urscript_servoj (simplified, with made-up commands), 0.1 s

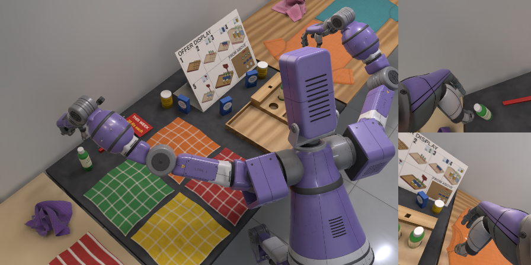R joints 133 51 -64 76 -99 85 -172, 637 -298 213, 0 0 -100, 96 27 0, 48, tips 15 15 125, 24 78 126, 6 78 125, -10 40 66. L joints 149 69 -67 34 54 -83 3, 469 732 217, 0 0 -100, -70 -72 0, 28, tips 15 -17 125, 15 -76 126, 6 -43 74, -10 -40 66. Torso joints 272. Base. Camera -501 544 1256, 62 -17 -77, -31 -95 -3
right: servoj([2.3182, 0.8922, -1.1156, 1.3318, -1.7296, 1.4852, -3.0028])
right: rq_move(128)
right: set_thumb([0.015, 0.015, 0.125])
right: set_index([0.024, 0.078, 0.126])
right: set_middle([0.006, 0.078, 0.125])
right: set_ring([-0.010, 0.040, 0.066])
left: servoj([2.5946, 1.2083, -1.1751, 0.5966, 0.9352, -1.4495, 0.0444])
left: rq_move(181)
left: set_thumb([0.015, -0.017, 0.125])
left: set_index([0.015, -0.076, 0.126])
left: set_middle([0.006, -0.043, 0.074])
left: set_ring([-0.010, -0.040, 0.066])
set_torso([0.272])
set_base([0.000, 0.000, 0.0000])

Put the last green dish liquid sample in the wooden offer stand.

right: set_thumb([0.015, 0.016, 0.125])
right: set_ring([-0.010, 0.041, 0.065])
left: servoj([2.5961, 1.1732, -1.1729, 0.5057, 0.9282, -1.4031, 0.0023])
left: rq_move(180)
left: set_index([0.014, -0.076, 0.126])
left: set_middle([0.006, -0.044, 0.074])
set_base([0.000, 0.000, -0.0001])
